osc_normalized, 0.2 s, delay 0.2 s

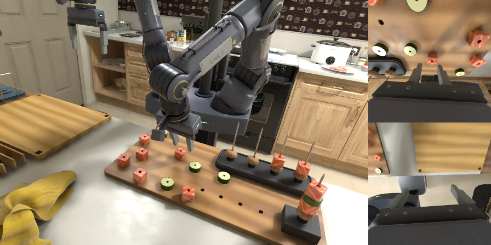R 331 -340 261, 0 0 -100, 0 -100 0, 110. L 455 70 67, -41 8 -91, -19 -98 0, 39. Base. Camera 976 228 421, -85 -26 -46, -34 94 9

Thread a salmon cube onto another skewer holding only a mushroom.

[0.000, 0.000, 0.000, 0.000, 0.000, 0.000, -1.00, 0.000, 0.000, 0.000, 0.000, 0.000, 0.000, 0.29, 0.000, 0.000, 0.000]
